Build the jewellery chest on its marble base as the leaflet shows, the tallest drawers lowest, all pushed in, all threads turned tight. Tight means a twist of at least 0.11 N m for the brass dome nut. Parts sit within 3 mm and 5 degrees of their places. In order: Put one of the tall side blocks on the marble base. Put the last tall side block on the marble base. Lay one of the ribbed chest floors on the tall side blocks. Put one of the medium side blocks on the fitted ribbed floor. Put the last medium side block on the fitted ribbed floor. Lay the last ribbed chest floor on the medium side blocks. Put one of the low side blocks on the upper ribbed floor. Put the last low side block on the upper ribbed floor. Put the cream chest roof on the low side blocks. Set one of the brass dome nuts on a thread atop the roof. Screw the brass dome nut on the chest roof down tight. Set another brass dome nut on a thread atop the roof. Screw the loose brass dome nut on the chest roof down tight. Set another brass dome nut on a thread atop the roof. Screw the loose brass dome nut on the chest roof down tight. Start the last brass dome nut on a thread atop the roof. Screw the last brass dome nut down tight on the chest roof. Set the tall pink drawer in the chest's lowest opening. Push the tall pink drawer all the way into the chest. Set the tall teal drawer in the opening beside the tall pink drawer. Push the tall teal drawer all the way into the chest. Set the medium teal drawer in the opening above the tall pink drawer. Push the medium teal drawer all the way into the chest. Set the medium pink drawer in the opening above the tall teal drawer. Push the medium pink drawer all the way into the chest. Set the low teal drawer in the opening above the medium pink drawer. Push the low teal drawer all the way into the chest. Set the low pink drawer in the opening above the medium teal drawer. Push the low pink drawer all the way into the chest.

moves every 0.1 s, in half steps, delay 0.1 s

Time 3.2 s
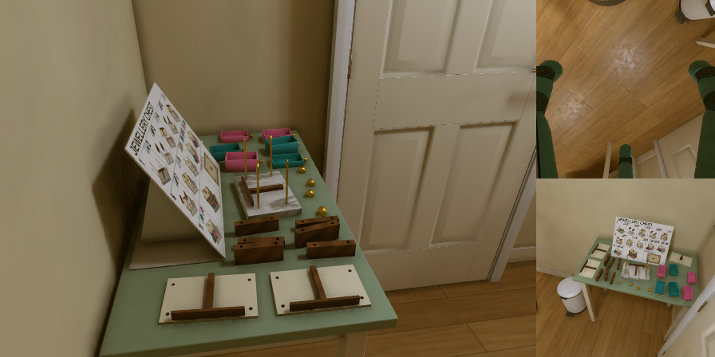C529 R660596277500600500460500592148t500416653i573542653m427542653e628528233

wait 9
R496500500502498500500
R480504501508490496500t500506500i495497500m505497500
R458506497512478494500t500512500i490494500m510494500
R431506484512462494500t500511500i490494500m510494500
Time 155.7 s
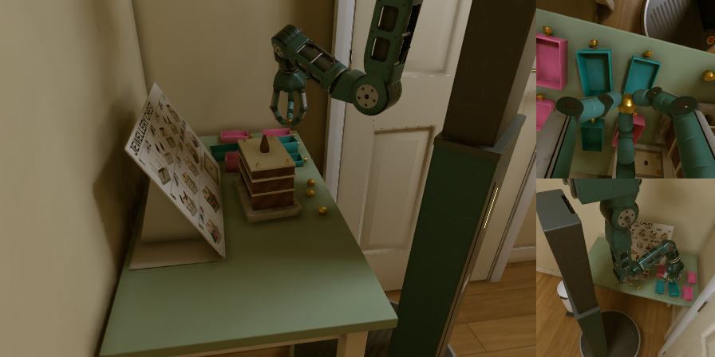C529 R516601518500600500484500401016t500486652i515509651m486508652e562563461

hold
B493500505
B481500513
B468499524
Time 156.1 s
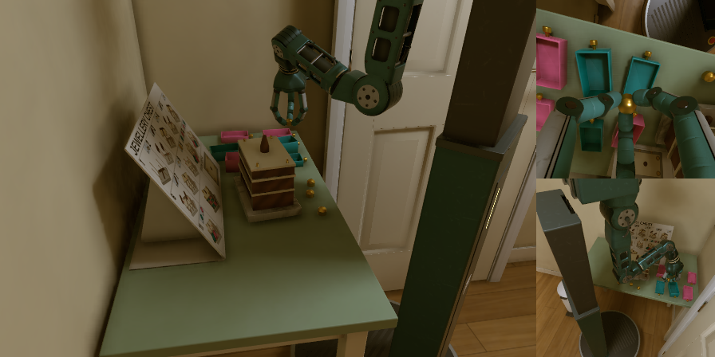C529 R517601517500600500485500401016t500486652i515509651m486508652e562563460

B456499533
R506494492 B447498539
B431496566
R500498494 B428496562
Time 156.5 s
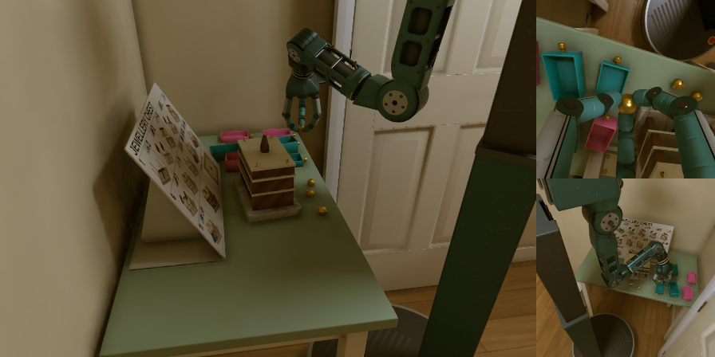C529 R525601501500600499494499400016t500486652i515509651m486508652e573563450

B435497548
B442497544
B449498539
B458498532
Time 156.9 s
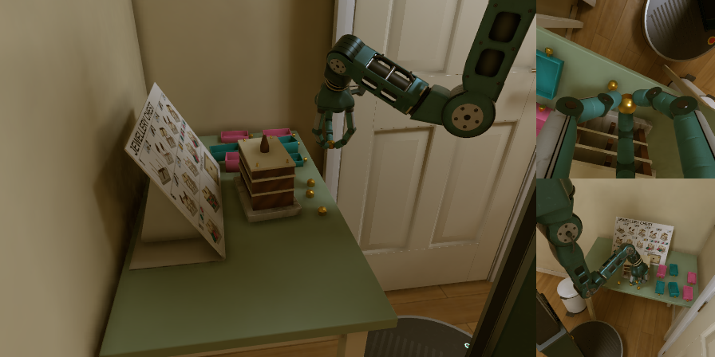C529 R543600472499600501508501400016t500486652i515509651m486508652e597563430

R494504508 B467498526
B478499517
B490499506
hold
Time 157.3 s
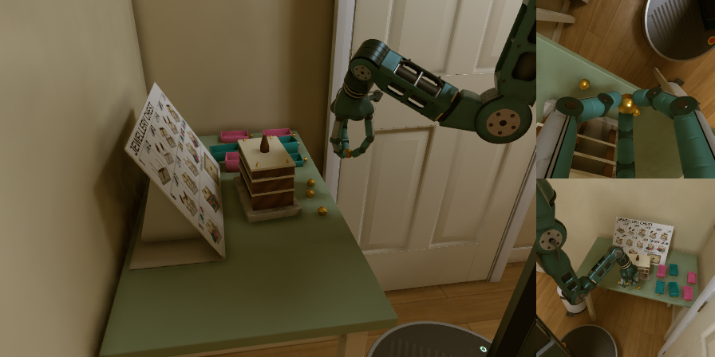C529 R550600462500600500515500401016t500486652i515509651m486508652e610563422

R494504506
hold
hold
hold
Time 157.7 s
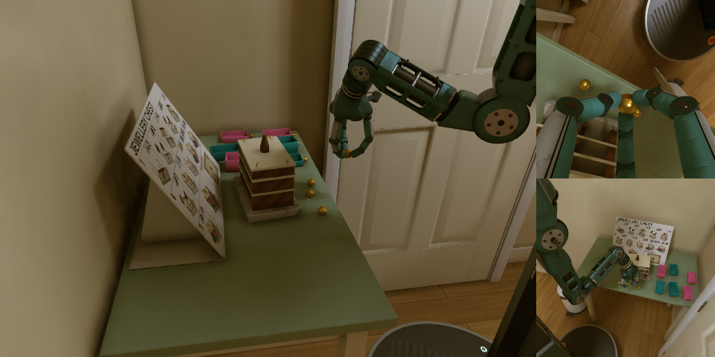C529 R549601464500600500515500401016t500486652i515509651m486508652e610563422

hold
hold
hold
hold
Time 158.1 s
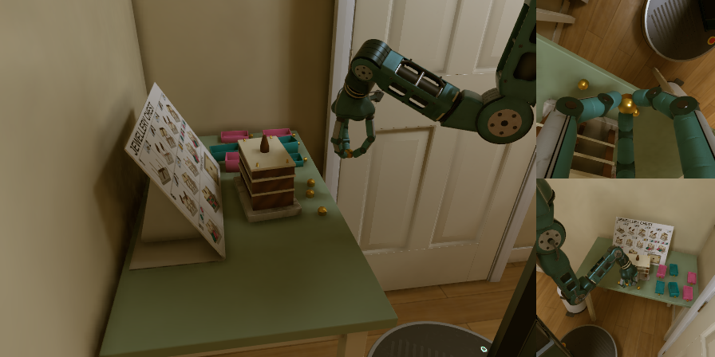C529 R550600463500600500515500401016t500486652i515509651m486508652e610563422

R486480506500496500500 B500500500
R472460511500490500500
R441456524500480500500
R417464533500470500500
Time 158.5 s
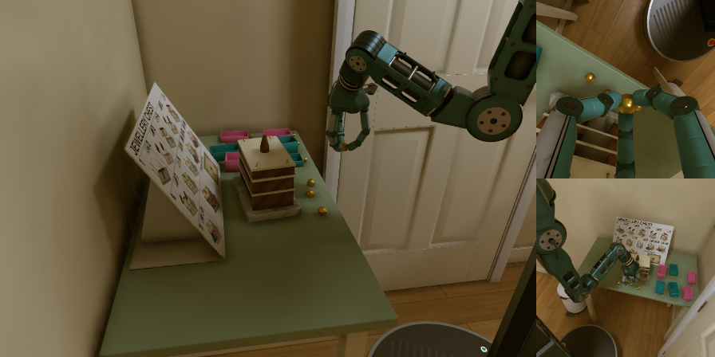C529 R545595465500600500520500402016t500486652i515509651m486508652e607563423

R401472539500462500500
R395480538500458500500
R395482536500458500500i485493492
R397482533500458502500i485493492
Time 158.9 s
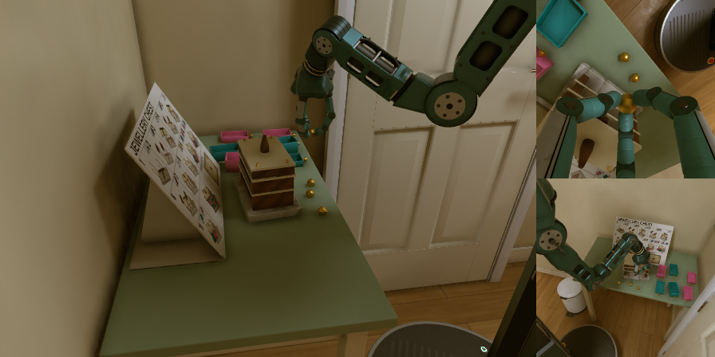C529 R524590473501600500546500411016t500486652i515509651m486508652e590558431

R403488531500460502500i485493492
R413500529500466502500i485493492
R439516520500478502500i485493492
R466526511500488502500i485493492m516492491
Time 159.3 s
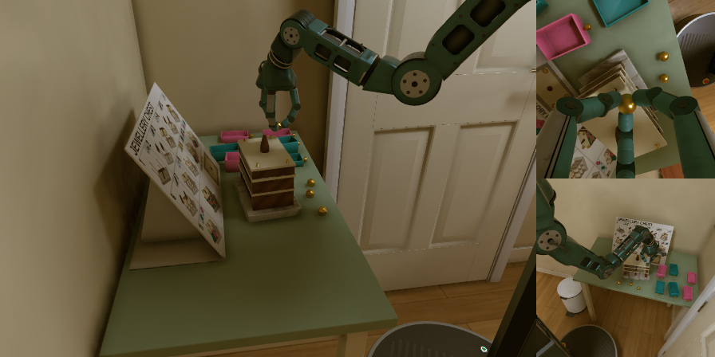C529 R505589479501600500568499427016t500486652i515509651m486508652e575550439

R488520504i485493492m516492491
Ri485493492m516492491
Ri485493492m516492491
Ri485493492m516492491
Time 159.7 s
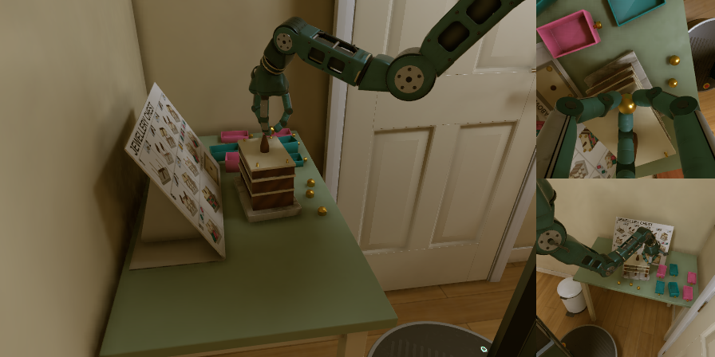C529 R502592480500600500571500429016t500486652i515509651m486508652e572548440

Ri485493492m516492491
R500504500i485493492m516492491
R500508500i485493492m516492491
R502510500i485493492m516492491
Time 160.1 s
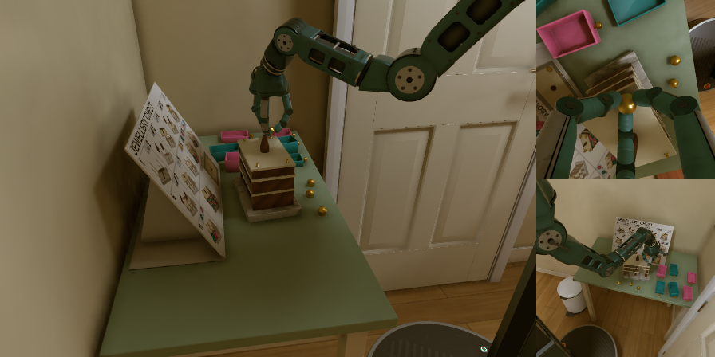C529 R502592480500600500571500429016t500486652i515509651m486508652e573548440

R502510500i485493492m516492491
R500510500i485493492m516492491
R500508500i484493492m516492491
R500504500i484493492m516492491
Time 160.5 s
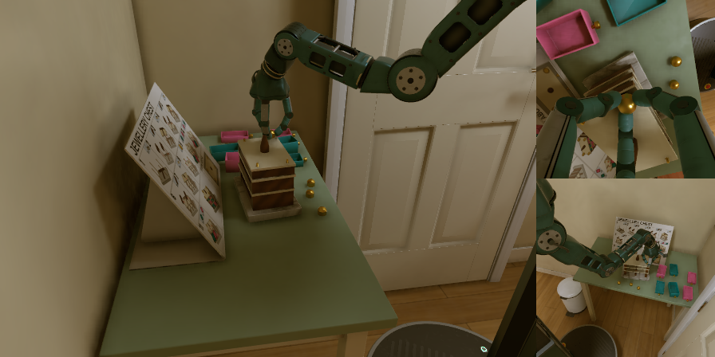C529 R502595480500600500570500429016t500486652i515509651m486508652e573549440

Rt500511494i484493492m516492491
Ri485493492m516492491
Ri485493492m516492491
R500502500500508500500i485493492m516492491
R500498500500546500500i485493492m516492491
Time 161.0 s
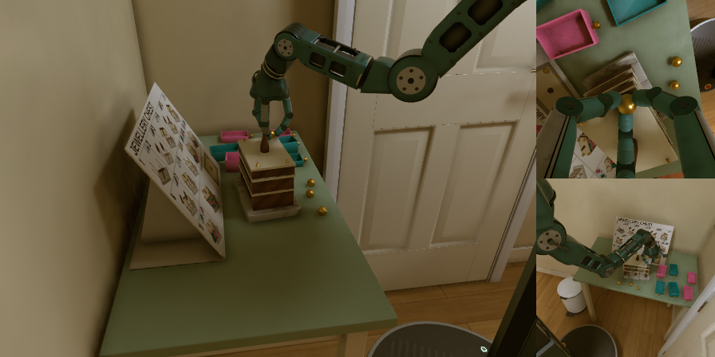C529 R502595480500600500570500429015t500486652i515509651m486508652e573549440

R500496502500586500500i485494492m516492491
R500496502500608500500i485494492m516492491
R502496500502612500500i485494492m516492491
R504496500502612500500i485494492m516492491
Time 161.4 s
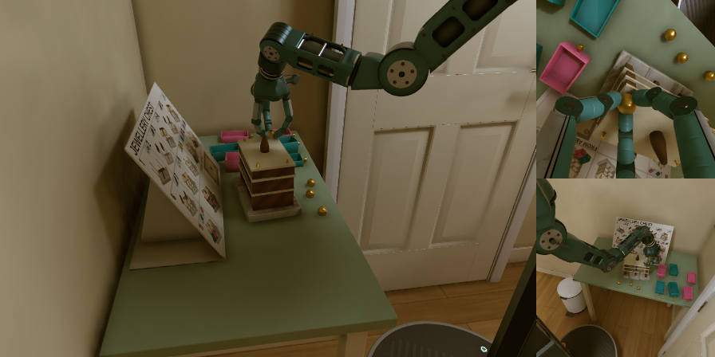C529 R502595480500600499515499401016t500486652i515509651m486508652e568545439

R504496500500610500500i485494492m516492491
R502496498500604498500i485494492m516492491
R498498498500596498500t500511495i486494493m516492492
R498498498500570500500t500505498i493497497m508496497
